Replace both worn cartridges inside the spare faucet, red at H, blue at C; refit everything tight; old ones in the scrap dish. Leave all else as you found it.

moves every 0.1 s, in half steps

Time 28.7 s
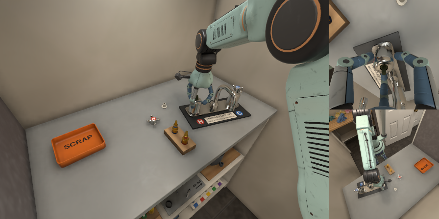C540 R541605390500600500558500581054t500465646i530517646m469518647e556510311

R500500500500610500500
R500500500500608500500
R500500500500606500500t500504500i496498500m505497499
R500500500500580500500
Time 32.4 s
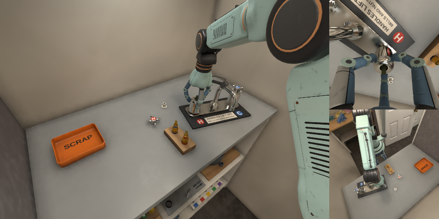C540 R541605390500600500420500440043t500470646i525514646m474515646e556510311

R498500502500396500500
R498500502500400500500
R498500502500416500500
R498500502500438500500t500512496i485493494m515490494
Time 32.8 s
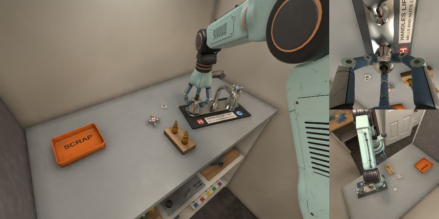C540 R541605390500600500479500402043t500470646i525514646m475515646e556510311

R498500502500470500500t500504499i495497499m505496499
R498500502500502500500t500499500i501500500m499500500
R498500502500550500500t500497500i502501500m497501500
R498500502500590500500t500496500i502502500m497501500
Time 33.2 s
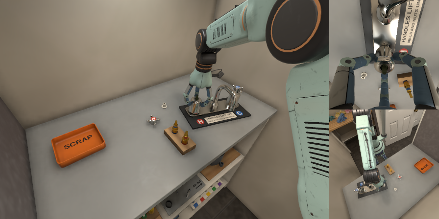C540 R541605390500600500477500403047t500469646i528515647m473517647e556510311

R498500500500608500500
R500500500500610500500t500499500i500501499
R500500500500610500500
R500500500500612500500i501501500m499501500
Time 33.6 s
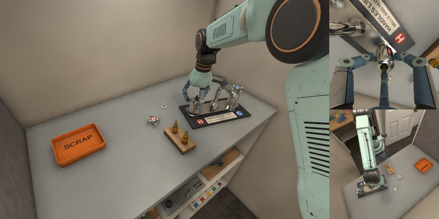C540 R541605391500600500413500450051t500466646i529516646m471517647e556510311

R500500500500612500500
R500500500500610500500t500499501i502501501m498501500
R500500500500610500500m499500500
R500500500500610500500m499500500
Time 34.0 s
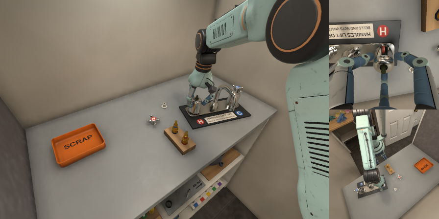C540 R541605390500600500405500532054t500465647i530517647m470518647e556510311

R500500500500610500500t500499500
R500500500500612500500
R500500500500610500500
R500500500500610502500
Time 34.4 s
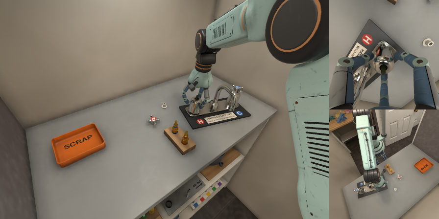C540 R541605390500600500459500591055t500464647i531517647m470518647e555510311

R500500500500612502500
R500500500500610500500
R500500500500610500500
R500500500500610500500
